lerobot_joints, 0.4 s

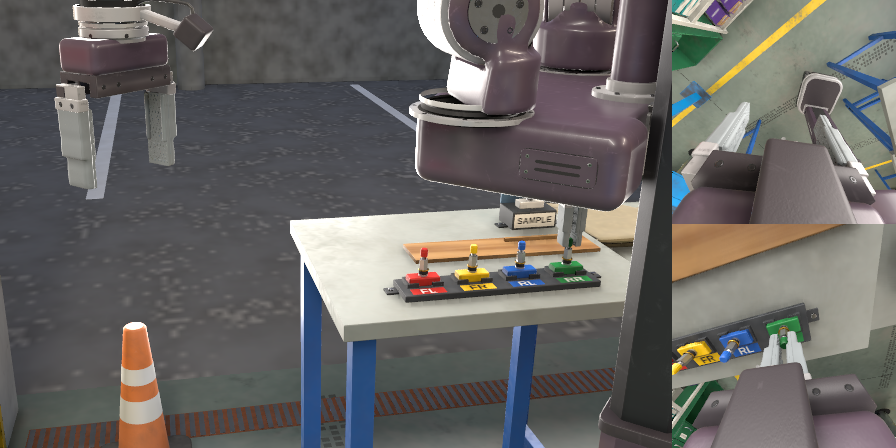R joints 80 54 39 114 0 -26 -30, 94 -384 78, 0 0 -100, -77 -64 0, 12. L joints 43 2 44 89 0 44 -43, 323 432 357, 0 0 -100, 0 -100 0, 94. Torso joints 944. Base. Camera -262 970 562, 50 -80 -33, -85 -53 1
{"right_j1.pos": 80.3, "right_j2.pos": 53.5, "right_j3.pos": 39.0, "right_j4.pos": 113.6, "right_j5.pos": 0.0, "right_j6.pos": -26.4, "right_j7.pos": -30.1, "right_grip.pos": 13, "left_j1.pos": 42.8, "left_j2.pos": 2.0, "left_j3.pos": 44.3, "left_j4.pos": 89.5, "left_j5.pos": 0.0, "left_j6.pos": 44.2, "left_j7.pos": -42.8, "left_grip.pos": 100, "t1.pos": 943.9, "forward.pos": 0.0, "left.pos": 0.0, "turn_left.pos": 0.0}

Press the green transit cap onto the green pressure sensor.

{"right_j1.pos": 80.2, "right_j2.pos": 52.8, "right_j3.pos": 39.0, "right_j4.pos": 114.3, "right_j5.pos": 0.1, "right_j6.pos": -26.4, "right_j7.pos": -30.2, "right_grip.pos": 0, "left_j1.pos": 42.8, "left_j2.pos": 2.0, "left_j3.pos": 44.3, "left_j4.pos": 89.5, "left_j5.pos": -0.1, "left_j6.pos": 44.2, "left_j7.pos": -42.8, "left_grip.pos": 100, "t1.pos": 944.1, "forward.pos": -0.1, "left.pos": 0.0, "turn_left.pos": 0.0}
